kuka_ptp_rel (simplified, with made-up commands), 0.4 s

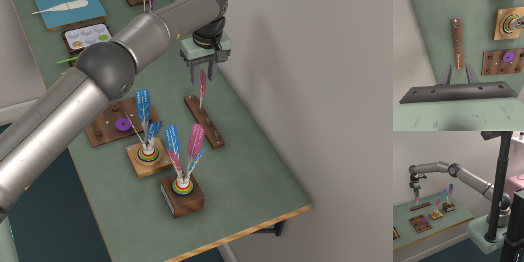R joints -23 67 20 42 -19 73 -54, 660 357 964, -1 0 -100, -100 -2 1, 35. Torso joints 591. Camera 222 -488 1873, 30 58 -76, 92 -40 5

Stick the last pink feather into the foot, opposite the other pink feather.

PTP_REL {A1 -0.03, A2 0.07, A3 -0.01, A4 -0.06, A5 -0.01, A6 0.03, A7 -0.04}
GRIP(0.0)
